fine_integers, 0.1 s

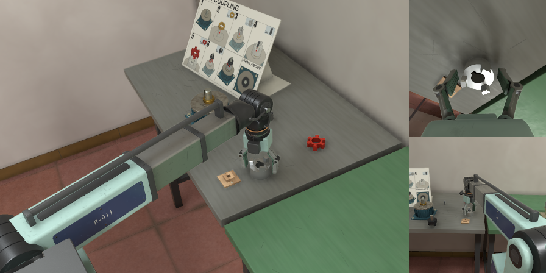R 173 -682 24, 0 0 -100, -82 -58 0, 80. Base. Camera -673 -97 975, 70 -35 -62, -53 -84 -13
17330,-68214,2441,27907,-14422,-22,8044,0,0,0

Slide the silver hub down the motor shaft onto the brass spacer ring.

17333,-68206,2473,27908,-14420,-21,4841,1,-2,0
